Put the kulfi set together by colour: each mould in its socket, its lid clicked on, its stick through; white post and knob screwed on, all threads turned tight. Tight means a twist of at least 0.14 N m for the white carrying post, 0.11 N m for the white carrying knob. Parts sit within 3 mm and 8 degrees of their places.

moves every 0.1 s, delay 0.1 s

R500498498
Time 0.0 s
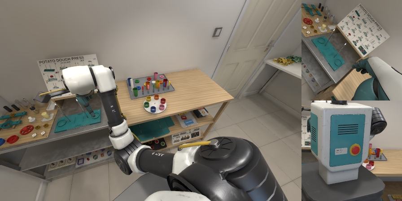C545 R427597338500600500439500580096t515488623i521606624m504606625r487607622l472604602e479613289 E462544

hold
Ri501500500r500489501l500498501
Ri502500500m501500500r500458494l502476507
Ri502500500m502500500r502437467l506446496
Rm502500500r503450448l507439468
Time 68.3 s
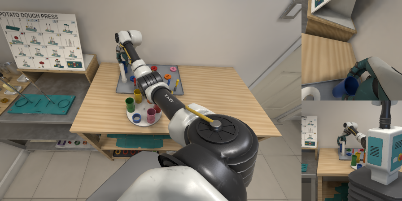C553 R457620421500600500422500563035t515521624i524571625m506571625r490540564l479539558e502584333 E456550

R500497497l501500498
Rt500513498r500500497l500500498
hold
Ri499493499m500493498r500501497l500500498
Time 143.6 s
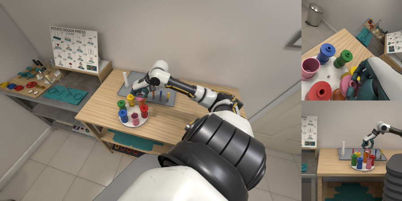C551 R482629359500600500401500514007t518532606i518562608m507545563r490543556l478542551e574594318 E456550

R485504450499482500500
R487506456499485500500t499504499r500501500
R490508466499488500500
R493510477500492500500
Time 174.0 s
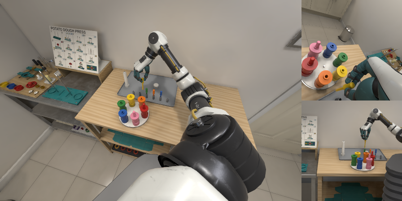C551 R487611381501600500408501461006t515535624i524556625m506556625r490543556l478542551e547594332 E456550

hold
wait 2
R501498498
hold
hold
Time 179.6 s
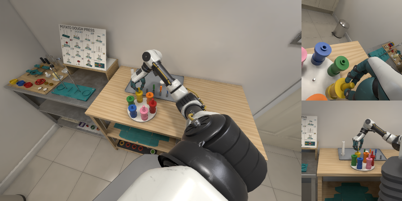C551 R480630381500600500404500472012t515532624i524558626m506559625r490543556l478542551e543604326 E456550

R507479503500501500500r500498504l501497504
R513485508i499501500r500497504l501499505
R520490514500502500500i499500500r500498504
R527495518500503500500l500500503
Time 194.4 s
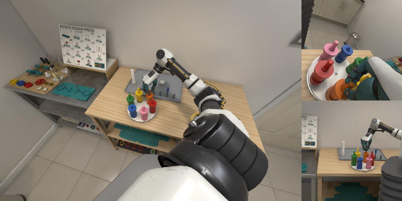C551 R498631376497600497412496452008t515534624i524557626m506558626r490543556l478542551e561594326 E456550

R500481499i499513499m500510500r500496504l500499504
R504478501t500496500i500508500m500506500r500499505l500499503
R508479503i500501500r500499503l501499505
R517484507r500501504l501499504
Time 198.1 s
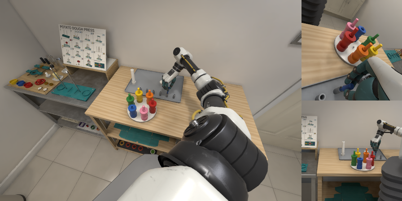C551 R530641392500600500412500452008t515532625i524554626m507555626r490540566l479539560e563588329 E456550

hold
R500493498t501508498i498495498m499496498r500500497l501501497
R500484498r500500497
R500475499
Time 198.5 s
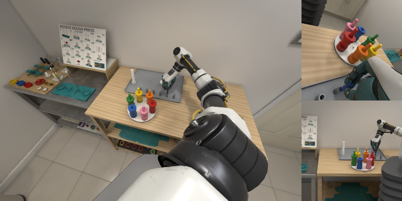C551 R530639392500600500412500452006t515534624i524554626m506556626r490540562l479540556e563588329 E456550

R500469498t501509497r500500497l500500498
R498466497
R495464494i499494498r500501497l500500498
R489463490t501509497l500501498
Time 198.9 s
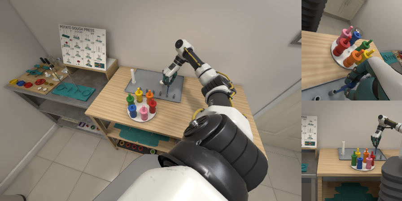C551 R530628392500600500412500452006t515534624i524555626m506556625r490540559l479540554e566583329 E456550

R481463485500501500500t501510497
R473464480m500496498r499501499
R467465474500502500500l500501499
R463466471i498494498m500495498r499501499
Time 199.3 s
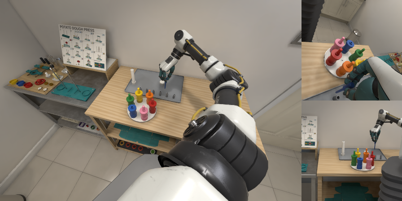C551 R523616387500600500412500453006t515534624i525554626m506556625r490541557l479541552e572575329 E456550

R462468470500502500500t501512497r500501499
R461474471
R461481472500502501500i498493497m500495497
R460490472r500501500
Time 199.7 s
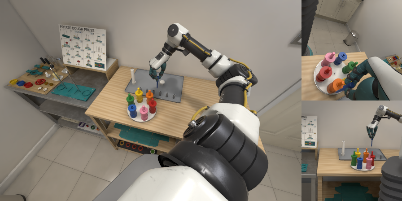C551 R507603375501600501411501455006t515535624i524554626m506556626r490542556l478542551e576569328 E456550

R460498472499502501500
R461504472
R461508472500502500500
R461511471
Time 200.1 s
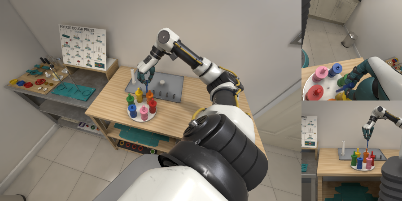C551 R492603365500600500410500457006t515535624i524554626m506556625r490543556l478542551e570578329 E456550

R461512471500502500500
R463512473
R468512477
R475511481500501500500
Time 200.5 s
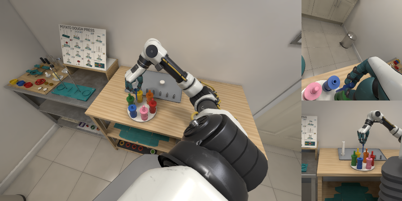C551 R478608354500600500409500459006t515535624i524554626m506557625r490543556l478542551e557595328 E456550

R483510487
R491507492
hold
R499500498
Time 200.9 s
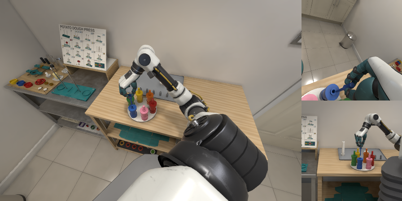C551 R472612350500600500408500460006t515535624i524554626m506557625r490543556l478542551e547606324 E456550

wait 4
R499499499
hold
hold
hold
R500503498
R500508497
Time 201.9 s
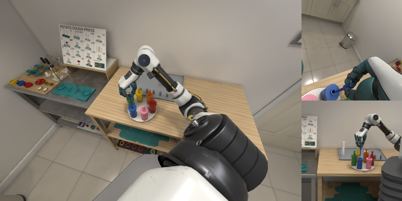C551 R472613350500600500409500460006t515535624i524554626m506557625r490543556l478542551e546606324 E456550

R499515497
R499519498
R499524498t503512496
R500526499
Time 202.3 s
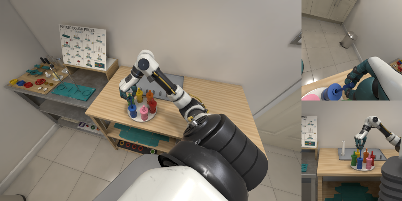C551 R471617350500600500409500460006t514535624i524554626m506557625r490543556l478542551e547609321 E456550

R500526499501500500500
R499522499
R499516498
R499509499
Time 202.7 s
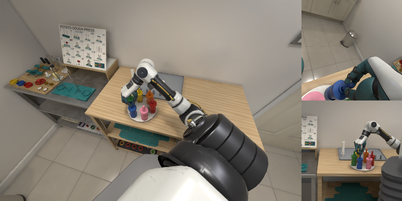C551 R472628350500600500408500460006t515535624i524554626m506556625r490543556l478542551e547614316 E456550

R499504499
hold
hold
R500499499t501506498i499497499m500497499
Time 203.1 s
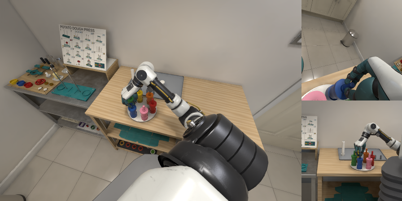C550 R471631350500600500409500460005t515535624i524554626m506556625r490543556l478542551e546615315 E456550

Rt500501500i500500501m500500501
R500498499t500498500i500502500m500502500
R500497499t500499500i500501499m500501499
R499491500500501500500t500498499i500503499m500503499
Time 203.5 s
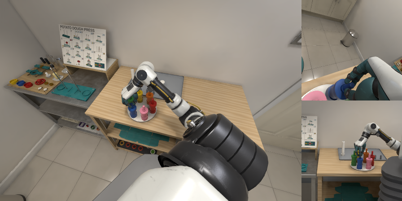C551 R472631350500600500408500460009t515533624i525556626m506558625r490543556l478542551e547615315 E456550

R499485502t500496500i500506500m500505500
R498480508500504500500t500484500i500519500m500517500r500500503l500500503
R498480515500508500500t500488501i499516500m500514501r500498506l501498505
R497481526500513500500t500492500r500499504l500499503
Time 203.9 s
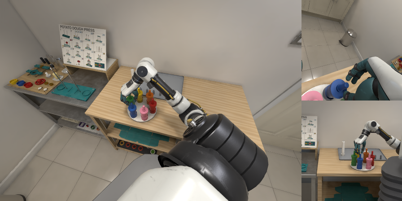C551 R471626352500600500407500463030t515523624i525568626m506569625r490543558l478542553e547613317 E456550

R497483534500517500500r500498505l501498505
R496487539500520500500r500499504
R495491541501521500500r500498503
R495494542501521500500r500500502l500500502
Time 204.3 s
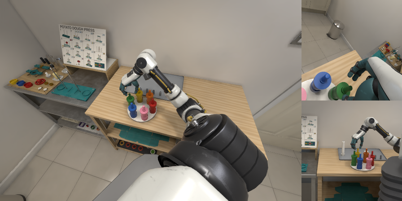C551 R470620366500600500401500486040t515519624i524574626m506574626r490541564l479539558e544609322 E456550

R495495543501521500500l500500501
R496496543501521500500r500500501
R495497542501522500500
R496498543501522500500
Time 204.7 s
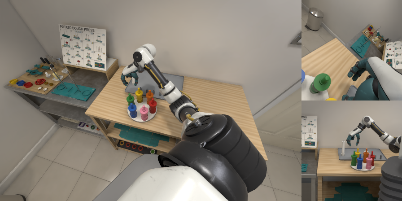C551 R469619383500600500401500514040t515519624i524574626m506574626r490540566l479539560e535608325 E456550

R496498543501522500500
R496498543501521500500
R495498542501521499500
R495498542501522499500
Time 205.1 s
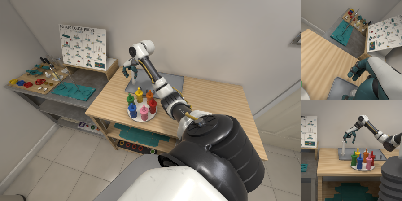C551 R467619400500600499409500542040t515519624i524574626m506574626r490540566l479539560e525605328 E456550

R495497542501522500500
R496497542501522500500
R496498541502521500500
R496498537502519499500
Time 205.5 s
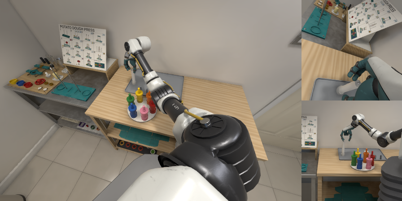C551 R466619415500600499423501564040t515519624i524574626m506574626r490540566l479539560e513597332 E456550

R497498531501516499500
R498498521501511500500
R499498512501507500500
R499498504
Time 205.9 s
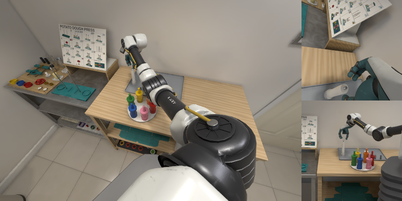C551 R465619428500600499439501579040t515519624i524574626m506574626r490540566l479539560e504586336 E456550

hold
hold
R500498498
hold
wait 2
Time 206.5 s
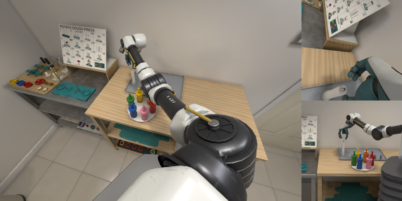C551 R465619430500600499441500581040t515519624i524574626m506574626r490540566l479539560e502584336 E456550

R501497497
hold
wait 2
R500505498
R500513498
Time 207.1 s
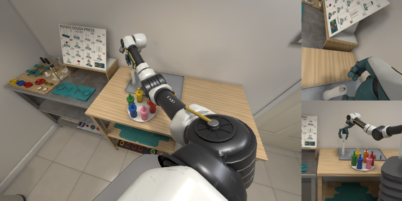C551 R465618430500600499441500581040t515519624i524574626m506574626r490540566l479539560e503585336 E456550

R500520497
R500521498t500505500i500494500m500494500
R500518498
R500513498501500500500i500494500m500494500
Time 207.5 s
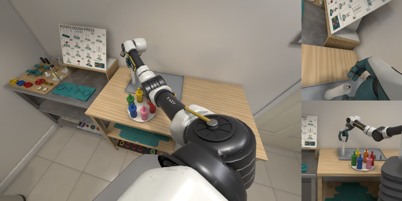C551 R465626429500600499441501581038t515520624i524573626m506573626r490540566l479539560e503587335 E456550

R501507497t500504500i500494500m500494500
Rt500504500i500494500m500494500
R501499498t500504500i500494500m500494500
Rt500504500i500494500m500494500
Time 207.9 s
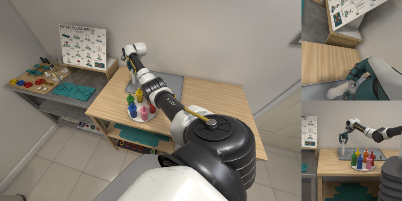C551 R465630429500600500441500580024t515526624i524565626m506564626r490540566l479539560e503588334 E456550

R500498498t500499500i500494500m500499499
R500498498i500493500
Rt500507499i500498499m500496499
Rt501514497i499497498m500493498r500500497l500500498
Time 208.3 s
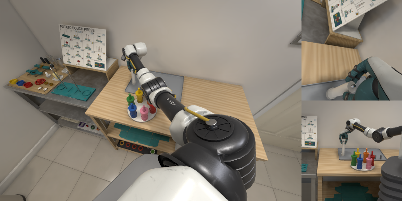C551 R465630430500600500441500581020t515525625i524560626m506562626r490540566l479539560e503588334 E456550

Rt501512498i499499499m500495499l501500497
R500494498t501512497i499496498m499494497r500500497
R500486498i499495498r500500497l501501497
R500479498r500500497
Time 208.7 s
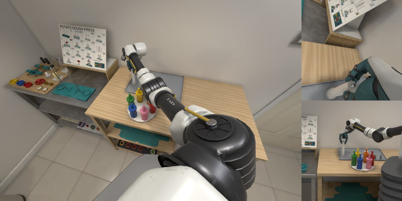C551 R465630429500600500441500581018t515527625i524560626m506561626r490540563l479539557e503588334 E456550

R500475498m500493497r500500497l500500498
R500480498t501512497r500500497l500500498
R500487498t501514496i499494498m500492497l500500498
Rt501515496i499493498r500501498l500501498
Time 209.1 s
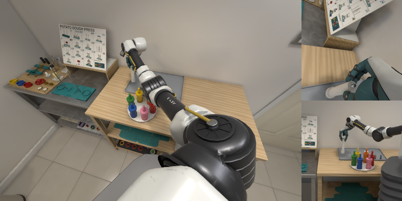C551 R465622429500600500441500581018t515527624i524560625m506561625r490540559l479540554e503586335 E456550

Rl500501498
Rr499501499
Rr499501499l500501499
B494496500
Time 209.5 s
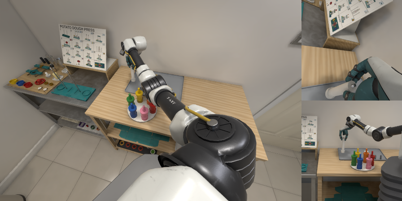C551 R465622429500600500441500581017t516528624i524560626m506561625r490541557l479541552e503586335 E456550

B485490500
Rr500502499 B477484499
B472480499
B470479499
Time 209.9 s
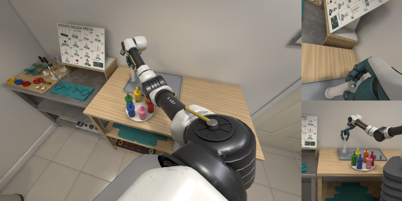C551 R467622429501600500441500581017t516528624i524560626m506561625r490542556l478542551e506587335 E456550

B474482499
B483488499
hold
hold
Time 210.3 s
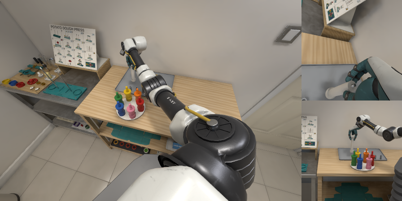C551 R465621430500600500441500581017t516528624i524560626m506561625r490543556l478542551e501586335 E456550

hold
R500499500
hold
hold
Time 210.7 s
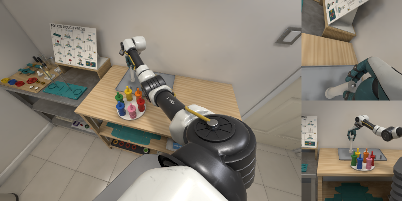C551 R465622429501600500441500580017t516528624i524560626m506561625r490543556l478542551e504586335 E456550

hold
hold
hold
hold
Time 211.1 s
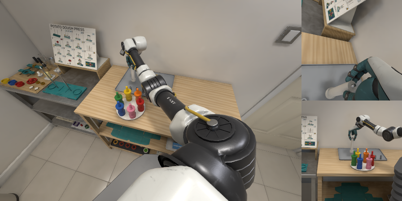C551 R465622430500600500441500581017t516528624i524560626m506561625r490543556l478542551e502586335 E456550

hold
R501488497t500514496m500491496
R501479494500499500500
R500470487500496500500
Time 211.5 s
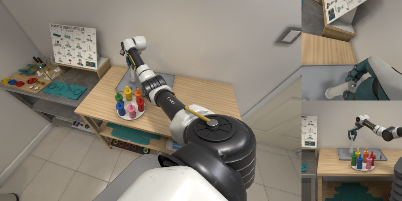C551 R465621429500600500441500581017t515528624i524559626m506561625r490543556l478542551e503586335 E456550

R500468478500493500500
R500465467500489500500
R501464458500486500500
R501464452500483500500
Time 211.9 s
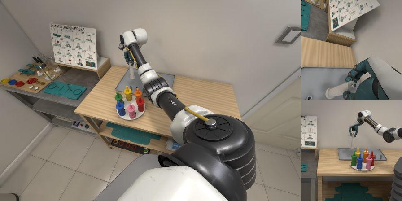C551 R465611424500600500436500577017t515528624i524559625m507561625r490543556l478542551e506590335 E456550

R501465448499482500500
R501467447499481500500
R500470446499481500500
R500477447499481500500
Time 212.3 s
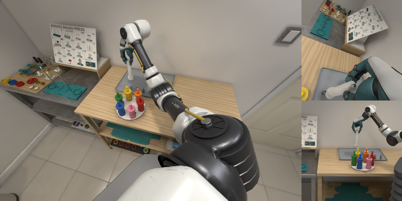C551 R465597404500600501419499558017t515528624i524559625m507561625r490543556l478542551e513595333 E456550

R500485447498481500500
R501494448498482500500
R501501448499482500500
R500511453499484500500
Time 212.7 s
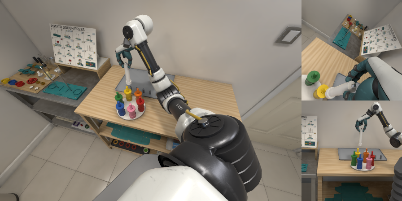C551 R465590384500600501407499536017t515528624i524559625m507561625r490543556l478542551e521599332 E456550

R500518460499486500500
R500525472499490500500
R500530482499493500500
R499533491
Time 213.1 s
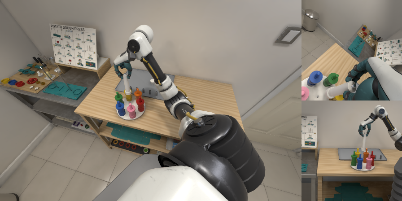C551 R465597369500600501402500518017t515528624i524559625m507561625r490543556l478542551e530605328 E456550

R499534496
R499534498
R499533498
R500530498
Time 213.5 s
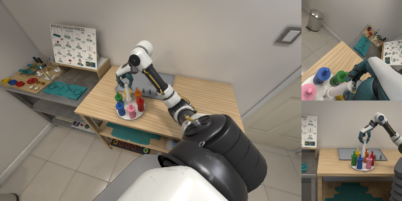C551 R465611366500600500401500515017t515528624i524559625m507561625r490543556l478542551e534611322 E456550

R500524498
R500514499
hold
hold
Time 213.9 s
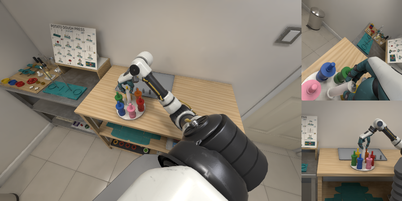C551 R465621366500600500401500515017t515528624i524559625m507561625r490543556l478542551e536615317 E456550

hold
hold
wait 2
R499499499
hold
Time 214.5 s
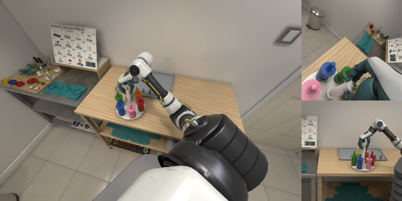C551 R465622367500600500401500515017t515528624i524559625m507561625r490543556l478542551e536615317 E456550

hold
hold
R501501500
R501505500t501515496i498495498m499490495
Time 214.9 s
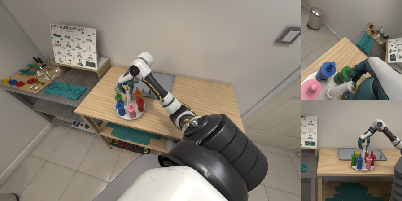C551 R465622367500600500401500515017t515528624i524559625m507561625r490543556l478542551e536615317 E456550

R501508500
R500507499
R500505499
R500504498
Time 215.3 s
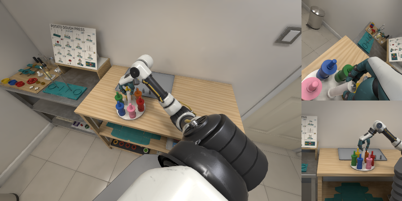C551 R465625367500600500401500515017t516527624i523560625m507560625r490543556l478542551e537616316 E456550

R500505498
R500505499500500499500
R500505499
hold
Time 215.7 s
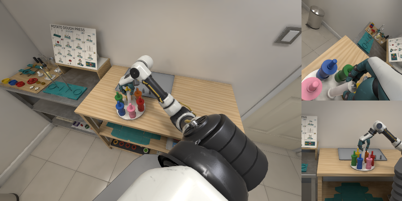C550 R465625368500600501401499515017t516527624i523559625m506560624r490543556l478542551e536617316 E456550

R500505499
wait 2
R500502499
R500499499t500515496i500495499m499492497
R500494499
R500489499
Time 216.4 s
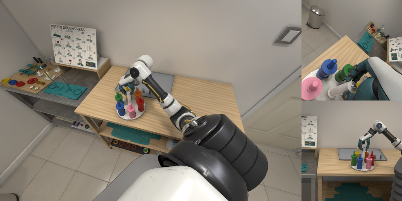C550 R465625367500600500401500515017t516527624i523559625m506560624r490543556l478542551e536617316 E456550

R499485499
R499485498
R499488498
R500491498
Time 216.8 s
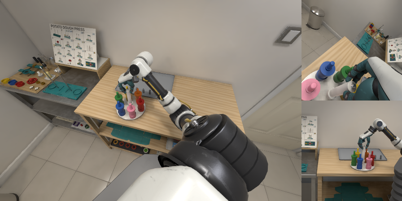C551 R465621367500600500401500515017t515527624i524559626m506560625r490543556l478542551e536615317 E456550

R500494499
hold
hold
hold
R499501498
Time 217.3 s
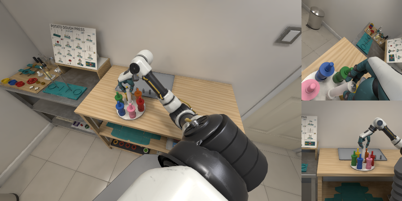C551 R465619367500600500401500515017t515527624i524559626m506560625r490543556l478542551e536614318 E456550

R499503497
R500505497
R500504498
R500502498
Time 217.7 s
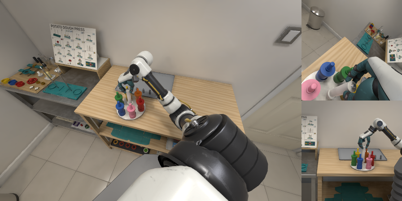C551 R465621367500600500401500515017t515527624i524559626m506560625r490543556l478542551e536615318 E456550

hold
hold
hold
R500502498
